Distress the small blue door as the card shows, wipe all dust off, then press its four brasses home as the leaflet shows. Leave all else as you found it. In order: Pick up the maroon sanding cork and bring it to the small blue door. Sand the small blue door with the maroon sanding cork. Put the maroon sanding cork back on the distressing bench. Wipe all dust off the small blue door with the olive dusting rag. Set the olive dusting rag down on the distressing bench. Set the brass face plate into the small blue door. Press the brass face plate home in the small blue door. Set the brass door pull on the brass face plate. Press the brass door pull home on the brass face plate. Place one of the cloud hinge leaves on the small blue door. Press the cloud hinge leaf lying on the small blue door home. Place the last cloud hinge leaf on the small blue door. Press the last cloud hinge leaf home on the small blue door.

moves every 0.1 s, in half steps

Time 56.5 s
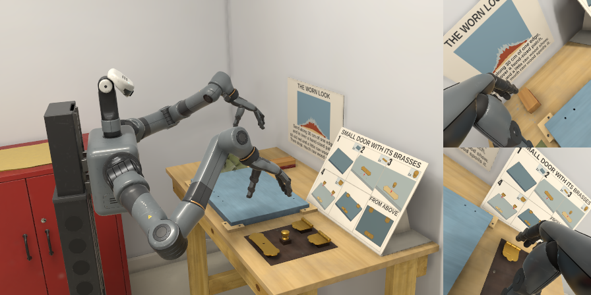C519 R527668612500600500597500523096t517487622i529606624m506607625r482607621e454674554 L518652739500600500402500478096t517513622i529394623m506393625r482393621e431649782

hold
R500498500 L500498500
R500490500e500490500 L500490500e500490500
R500480500e500480500 L500480500e500480500
R498472499e498472499 L498472499e500472500
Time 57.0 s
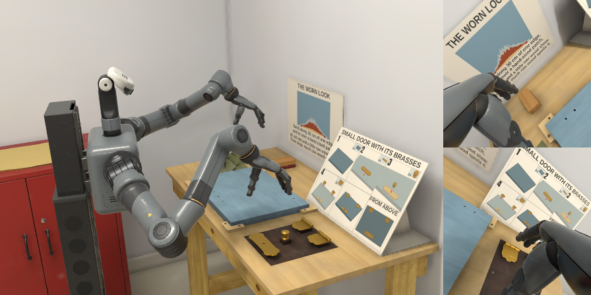C519 R527665612500600500597501523096t517487622i529606624m506607625r482607621e454672554 L518650739500600500402500478096t517513622i529394623m506393625r482393621e431647782

R498466499e500466500 L498464499e500466500
R500456500e502460501 L500456500e501460498
R500448500e506452502 L500448500e503454499
R500450500e504454501 L500452500e501454498
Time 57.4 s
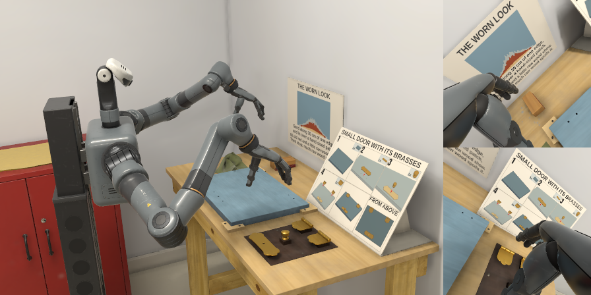C519 R527656612500600500597501523096t517487622i529606624m506607625r482607621e454664554 L518641739500600500402500478096t517513622i529394623m506393625r482393621e431639782

R500454500e502454501 L500454500e500456500
R500458500e500456500 L500458500e500458500
R500458500e500458500 L500458500e500458500
R500458500e500458500 L500458500e500458500
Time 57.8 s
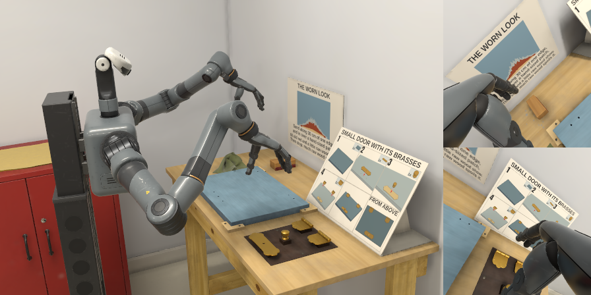C519 R527648612500600500597501523096t517487622i529606624m506607625r482607621e455654554 L518632739500600500402500478096t517513622i529394623m506393625r482393621e432629782

R499456502e500456500 L500456500e500456500
R499454502e500456500 L500454500e500456500
R500458500e498458499 L500458500e497458501
R500458500e498458499 L499458502e497458501
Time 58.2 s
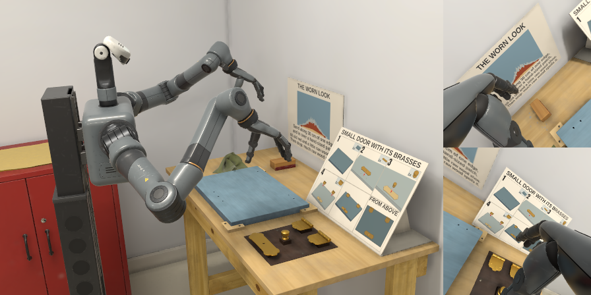C519 R527637612500600500597500523096t517487622i529606624m506607625r482607621e455645554 L518621739500600500402500478096t517513622i529394623m506393625r482393621e432620782

R500456500e500456500 L500456500e499456502
R500454500e500456500 L498454499e500454500
R498456499e500456500 L498456499e500456500
R498458499e498458499 L500458500e500458500
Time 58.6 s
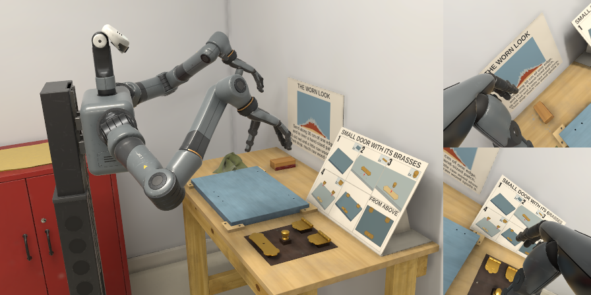C519 R527627612500600500597501523096t517487622i529606624m506607625r482607621e455635554 L518612739500600500402500478096t517513622i529394623m506393625r482393621e432610782

R500458500e498458499 L500458500e500458500
R500454500e500454500 L500456500e500456500
R500454500e500454500 L500454500e500454500
R500454500e500454500 L500454500e500454500
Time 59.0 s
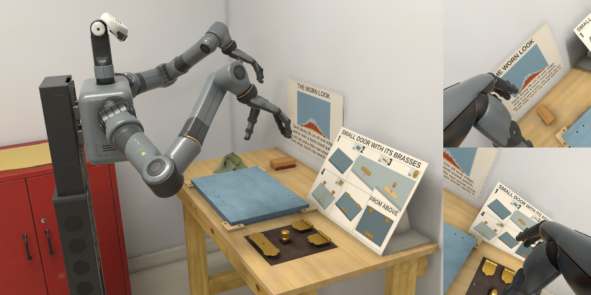C519 R527618612500600500597501523096t517487622i529606624m506607625r482607621e454626554 L518602739500600500402500478096t517513622i529394623m506393625r482393621e432601782

R500454500e500456500 L500454500e500454500
R500456500e500456500 L500454500e500456500
R500458500e500456500 L500456500e500456500
R500458500e498458499 L500458500e497458501
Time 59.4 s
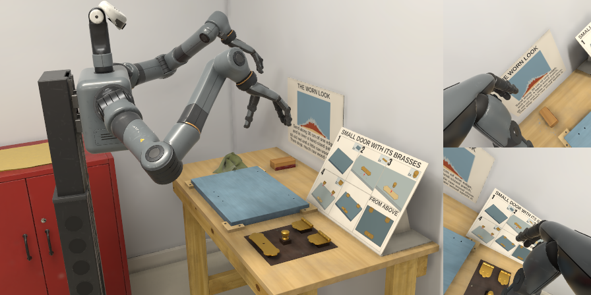C519 R527608612500600500597501523096t517487622i529606624m506607625r482607621e455616554 L518593739500600500402500478096t517513622i529394623m506393625r482393621e432591782

R500462500e496460499 L500464500e497460503
R498472499e494466498 L498472499e495466502
R498482499e496478499 L497482501e497478501
R500490500e498490499 L499490502e499490502
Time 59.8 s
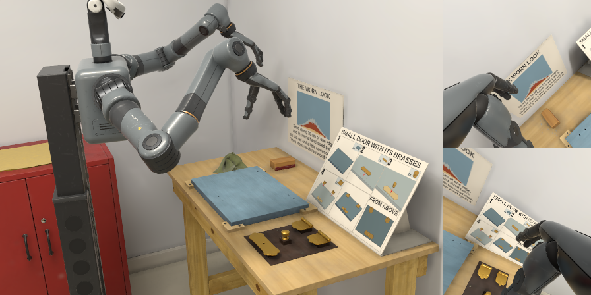C519 R527602612500600500597501523096t517487622i529606624m506607625r482607621e454609554 L518587739500600500402500478096t517513622i529394623m506393625r482393621e431584782

hold
hold
hold
hold
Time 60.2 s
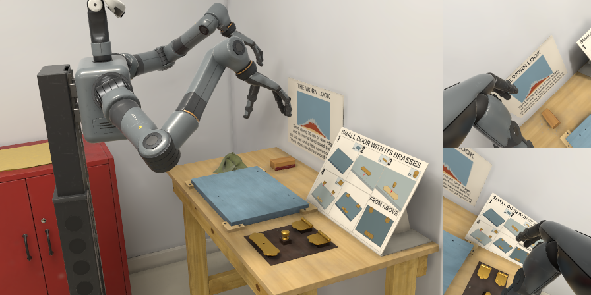C519 R527602612500600500597501523096t517487622i529606624m506607625r482607621e454609554 L518586739500600500402500478096t517513622i529394623m506393625r482393621e431584782

hold
B500500493
B500500478
R499500497 L501500496 B500500459
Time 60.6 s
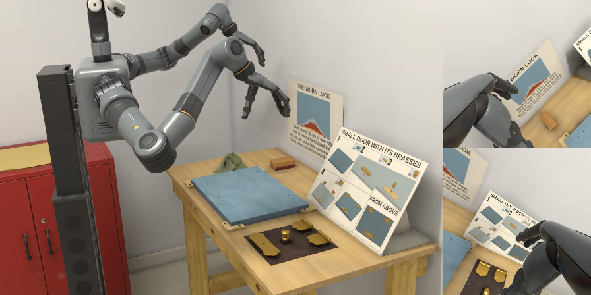C519 R526602609500600500598501521096t517487622i529606623m506607625r482607621e451609553 L520586737500600500402500480096t517513622i529394623m506393625r482393621e434584781

B500500444
B500500437
R498500493 B500500441
L498498499 B500500452
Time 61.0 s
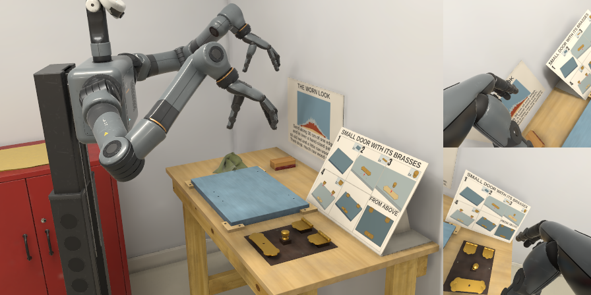C519 R513602582499600500600501502096t517487622i529606623m506607625r482607621e431609543 L532586708500600500400500499096t517513622i529394623m506393625r482393621e454584771

B500500469
R501498509 L499500508 B500500488
R503498510 L501500509
hold
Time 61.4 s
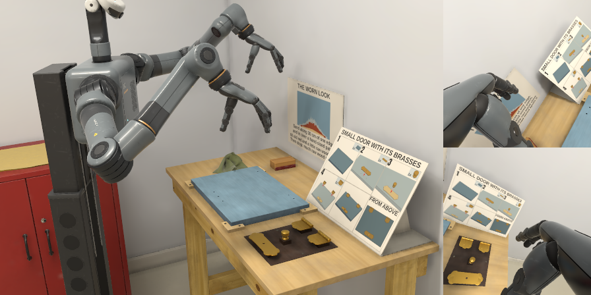C519 R510602578500600500600500498096t517487622i529606623m506607625r482607621e425609540 L533586703500600500400500503096t517513622i529394623m506393625r482393621e460584767

hold
hold
hold
L498500499
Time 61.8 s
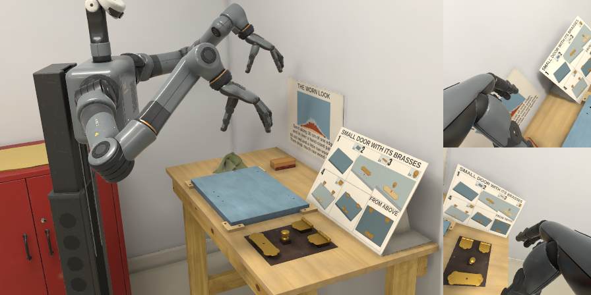C519 R511602578500600500600500498096t517487622i529606623m506607625r482607621e425609540 L533586704500600500400500503096t517513622i529394623m506393625r482393621e459584767

hold
hold
hold
R508528484500496500500 L509530516499478497500t500497501i500503501m500503500r500503500
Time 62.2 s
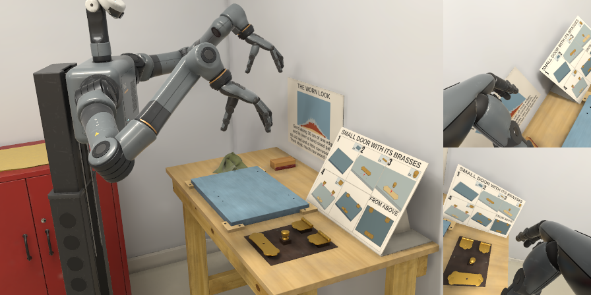C519 R511602578500600500600500499096t517487622i529606623m506607625r482607621e425609540 L534587704501600500400501501096t517513622i529394624m506393625r482393621e459584767

R518558468500492500500 L518562532497454497500t500496501i500504501m500505500r500505500
R522572463500492500500 L521578540497444497500t500496501i500504501m500505500r500505500
R524572464500492500500 L521578540499444497500t500494501i500504501
R524572464500492500500 L521576540499444497500t500499500i500501500
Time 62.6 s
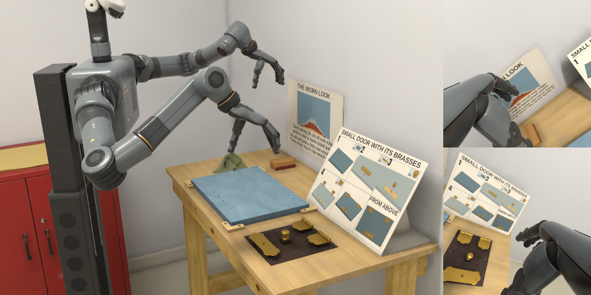C519 R516617571499600500600501505096t517487622i529606623m506607625r482607621e420614541 L538603713503600498408502462091t517506623i529399625m506398625r483398621e458589768

R522570463498490499500 L521576540498444495500
R520568463499490497500 L519576539498446495500
R520568463501492498500 L519576539500446496500
R522568463500492500500 L522576538499446497500e511526481
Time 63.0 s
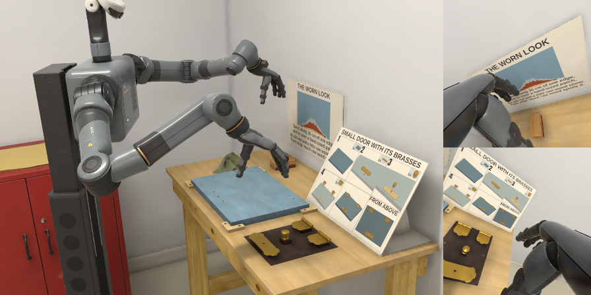C519 R521632563500600500599500512096t517487622i529606623m506607625r482607621e416619543 L543619721507600498431504428093t517508623i529399625m506398625r483399621e458596766

R522570463500492500500 L522576538497444497500
R522570463500492500500 L521576540498444495500
R522570465498492499500 L520576537500446496500
R522568465499490497500 L520576537500446496500
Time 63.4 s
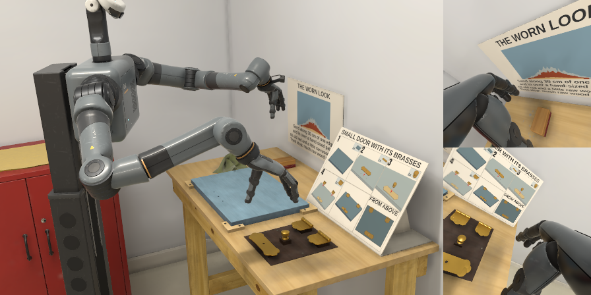C519 R526647555500600500598500518096t517487622i529606623m506607625r482607621e416622544 L547635729510600500466503406093t517508623i529399625m506398625r483399621e461603760

R519564467501492498500 L518576537497446497500
R512540479500496500500 L520584537497448497500
L519594539500452496500e515526461
L521608542500454496500
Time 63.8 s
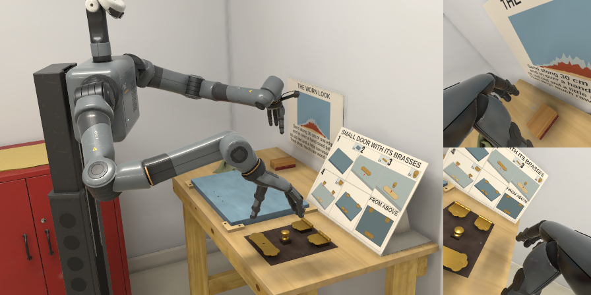C519 R528654552500600500598500521096t517487622i529606623m506607625r482607621e417623546 L552655738512599502503502400093t517508623i529399625m506398625r483399621e464610752

L521612542498458495500
R500498500 L518610537499464497500
L518604530499466497500e526510426
L514574520499476497500e523500438
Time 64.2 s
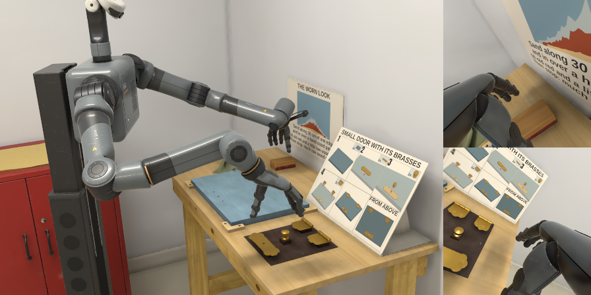C519 R528654552500600500598500521096t517487622i529606623m506607625r482607621e417623546 L556678746512599504531500405093t517508623i529399625m506398625r483399621e469615738

L507528509
L501504503501498498500
hold
hold
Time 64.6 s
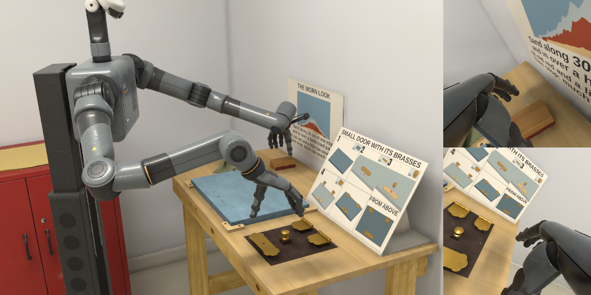C519 R528654552500600500598500521096t517487622i529606623m506607625r482607621e417623546 L556679746513599505533500406093t517508623i529399625m506398625r483399621e470614734

hold
hold
hold
R500500500
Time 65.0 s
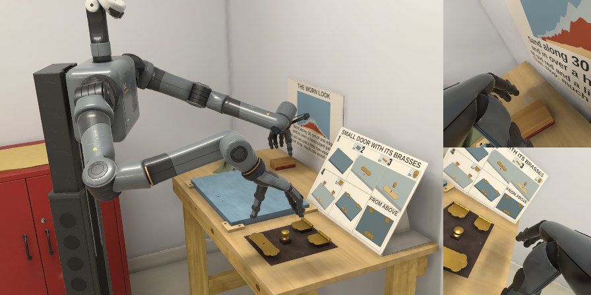C519 R528654552500600500598500521096t517487622i529606623m506607625r482607621e417623546 L557679746513599505533500405093t517508623i529399625m506398625r483399621e470614734

hold
hold
L499504504t500499501i500501500
L496522518500498500500t500492500i499507500m500506500r501506500
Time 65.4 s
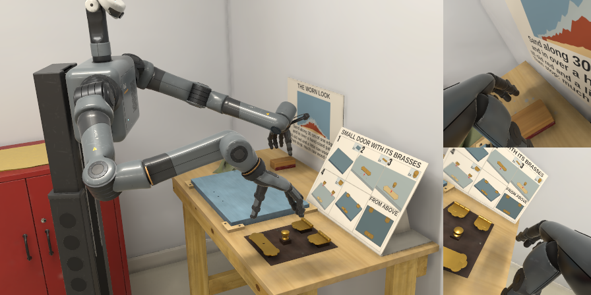C519 R528654552500600500598500521096t517487622i529606623m506607625r482607621e417623546 L556680747513599505533500406092t517507623i528400625m506399625r483399621e470615734

L492542531t500486500i499512500m500512500r501512500
L493554529i499512500m500512500r501512500
L497558518t500489500i499511500m500512500r501512500
L500546506t500488500i499512500m500512500r501512500
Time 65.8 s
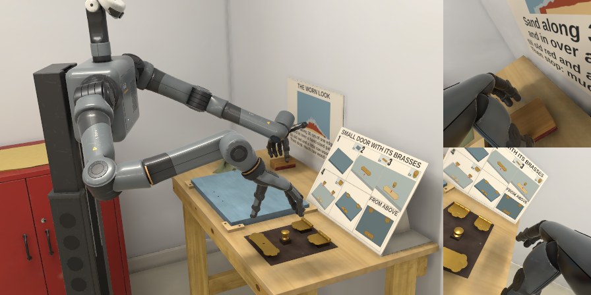C519 R528654552500600500598500521096t517487622i529606623m506607625r482607621e417623546 L555692752513599505534500406061t517492624i527415625m506414625r484414621e470617729

L497534497500500500500t500486500i499512500m500512500r501512500e508498452
L499524497t500501500i499512500m500512500r501512500e510490457
L503510503501500498500t500497500i500503500m500501500r500502500e509490471
L505500504t501479497i499509498m500502499r500502500
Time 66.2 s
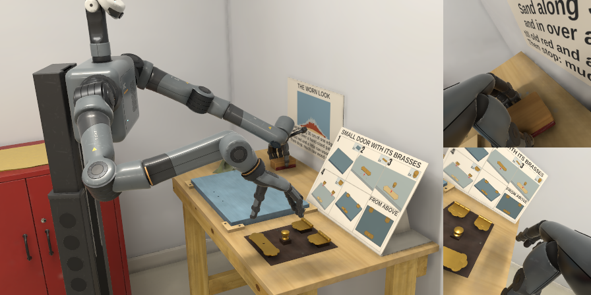C519 R528654551500600500598500521096t517487622i529606623m506607625r482607621e417623546 L555696752513599505534500406049t517489624i526424625m506423625r485424621e472616720

Lt503461490i499514496m500503498r500503499
Lt504459488i498520495m500508498
Lt504459487i498525494m500512497r500506499
Lm500513497
hold
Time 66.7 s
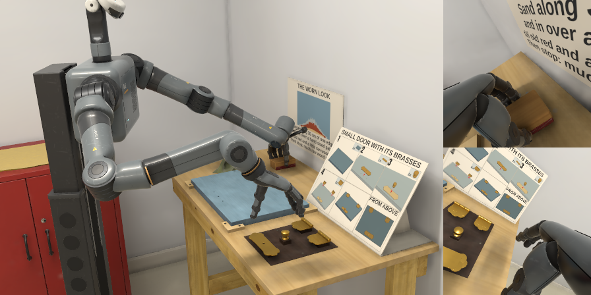C519 R528654552500600500598500521096t517487622i529606623m506607625r482607621e417623546 L555696752513599505534500406046t517484624i526422625m506422624r485422621e472616720

hold
hold
L499500502
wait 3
L496486499499500502500e494502551
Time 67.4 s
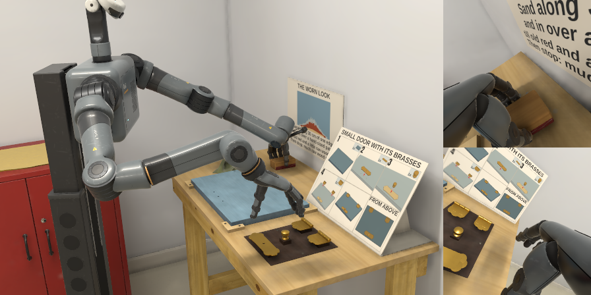C519 R528654552500600500598500521096t517487622i529606623m506607625r482607621e417623546 L555696753513599505534500406046t517484624i526422625m506422624r485422621e472616720

L498464499500498500500e491498582
L504446506e489488575
L497450501500504500500e489488562
L486450493500514500500e474496580
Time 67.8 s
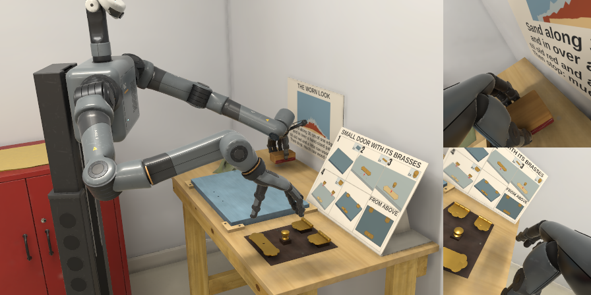C519 R528654552500600500598500521096t517487622i529606623m506607625r482607621e417623546 L555687753513599505533500406046t517484624i526422625m506422624r485422621e470614735

L473448486498524499500
L457462484498542499500
L446480480500558500500
L437494474499564502500
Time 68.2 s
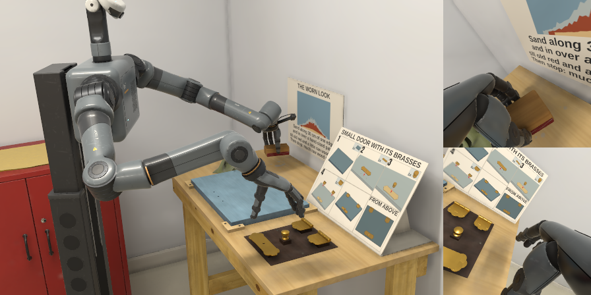C519 R528654552500600500598500521096t517487622i529606623m506607625r482607621e417623546 L547679749515599501505501400046t517484624i526422625m506422624r485422621e458614757

L434498471499566502500
L432498470499568502500e433466577
L433498468499568502500e433460569
L432498470499568502500e437454560
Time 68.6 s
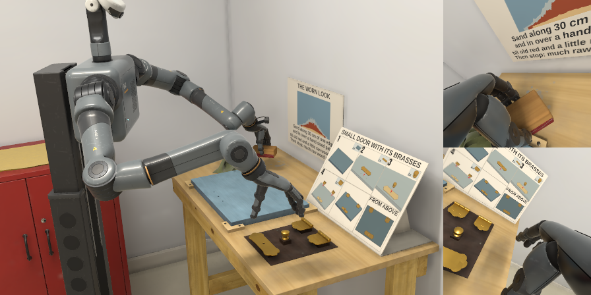C519 R528654552500600500598500521096t517487622i529606623m506607625r482607621e417623546 L533678742513599495457501410046t517484624i526422625m506422624r485422621e444608774

L432500470499568502500
L434500471499568502500
L434502471497568501500
L434502471497568501500
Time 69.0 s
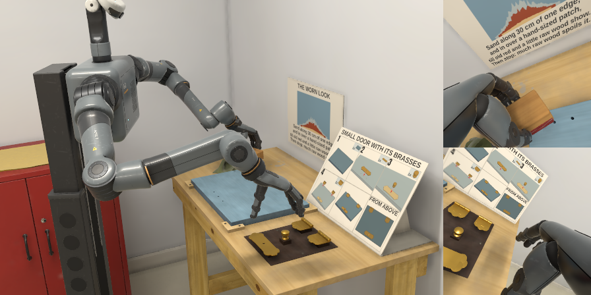C519 R528654552500600500598500521096t517487622i529606623m506607625r482607621e417623546 L518677735509599489419501442046t517484624i526422625m506422624r485422621e430598783

L432502470499568502500
L432502470499568502500
L435504469499568502500
L435504469499568502500
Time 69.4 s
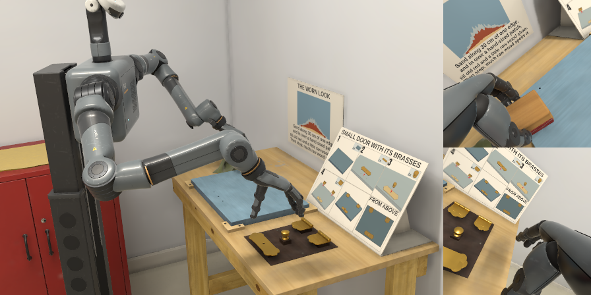C519 R528654552500600500598500521096t517487622i529606623m506607625r482607621e417623546 L504677728502599487401501488046t517484624i526422625m506422624r485422621e421587787

L434504471499568502500
L434506471499568502500
L434506471499568502500
L434506471499568504500
